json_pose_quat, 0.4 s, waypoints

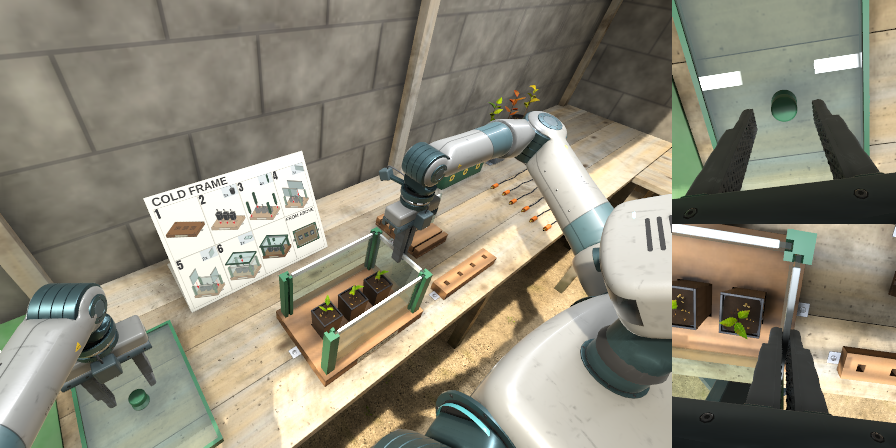R 466 -74 1008, 0 0 -100, 12 -99 0, 5. L 477 543 927, 0 0 -100, 11 -99 0, 58. Base. Camera 74 390 1612, 62 -42 -67, -51 -86 7
{"right": {"position": [0.466, -0.074, 1.008], "rotation": [0.001, -0.998, -0.058, 0.002], "gripper": 0.005}, "left": {"position": [0.477, 0.543, 0.927], "rotation": [0.000, -0.998, -0.057, -0.001], "gripper": 0.058}, "base": [0.000, 0.000, 0.000]}

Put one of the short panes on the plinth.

{"right": {"position": [0.466, -0.073, 1.006], "rotation": [0.001, -0.998, -0.058, 0.001], "gripper": 0.000}}
